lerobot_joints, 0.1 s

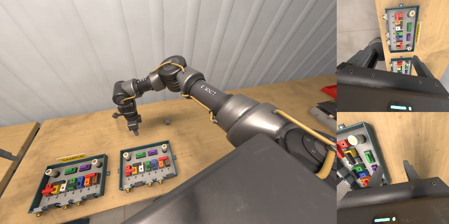R joints 88 2 -113 73 -67 5 88, 556 -55 148, 0 0 -100, 96 -27 0, 56. L joints 132 52 -128 124 -74 19 -147, 430 370 373, 0 0 -100, 84 -54 0, 110. Torso joints 913. Base. Head -28 49. Camera 120 -37 757, 58 -31 -75, -48 -88 0
{"right_j1.pos": 87.8, "right_j2.pos": 2.0, "right_j3.pos": -113.2, "right_j4.pos": 72.8, "right_j5.pos": -67.0, "right_j6.pos": 4.7, "right_j7.pos": 87.6, "right_grip.pos": 51, "left_j1.pos": 132.2, "left_j2.pos": 52.0, "left_j3.pos": -127.7, "left_j4.pos": 123.6, "left_j5.pos": -74.2, "left_j6.pos": 19.0, "left_j7.pos": -146.8, "left_grip.pos": 100, "t1.pos": 913.4, "forward.pos": 0.0, "left.pos": 0.0, "turn_left.pos": 0.0, "pan.pos": -28.5, "tilt.pos": 48.8}

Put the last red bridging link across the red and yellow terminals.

{"right_j1.pos": 89.7, "right_j2.pos": 0.4, "right_j3.pos": -116.5, "right_j4.pos": 64.5, "right_j5.pos": -65.6, "right_j6.pos": 10.4, "right_j7.pos": 82.0, "right_grip.pos": 87, "left_j1.pos": 132.2, "left_j2.pos": 52.0, "left_j3.pos": -127.8, "left_j4.pos": 123.6, "left_j5.pos": -74.2, "left_j6.pos": 19.0, "left_j7.pos": -146.9, "left_grip.pos": 100, "t1.pos": 913.7, "forward.pos": 0.0, "left.pos": 0.0, "turn_left.pos": 0.0, "pan.pos": -28.5, "tilt.pos": 48.8}
